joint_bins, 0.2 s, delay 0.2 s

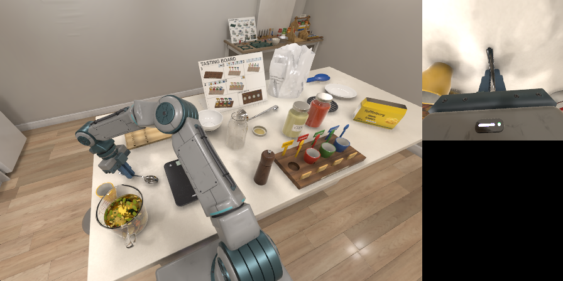R joints -2 59 50 78 -44 85 7, 543 246 16, -22 -27 -94, 78 -63 0, 9. Torso joints 536. Base. Head -24 44. Camera -1 117 641, 66 -29 -69, -41 -91 0

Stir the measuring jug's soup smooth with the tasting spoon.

128 126 128 127 129 130 127 0 128 128 128 128 128 128
